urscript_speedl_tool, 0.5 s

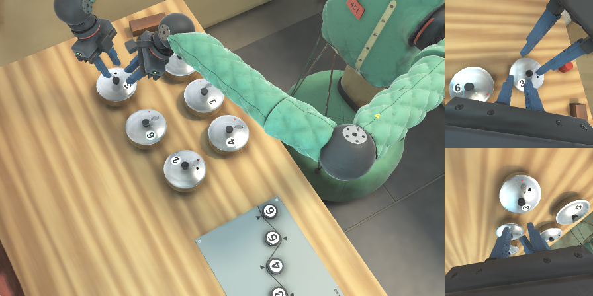R -205 1328 897, 34 92 -18, 49 -1 87, 34. L -154 1344 887, -57 82 -7, -17 -3 99, 23. Camera 1470, 6 89 45, 100 -6 0

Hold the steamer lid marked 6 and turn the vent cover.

speedl(in_tool([-0.104, -0.065, 0.048, -0.30, -0.06, -0.67]), a=5) # right
rq_move(160) # right
speedl(in_tool([-0.053, -0.072, -0.042, 0.37, -0.13, -0.51]), a=5) # left
rq_move(209) # left
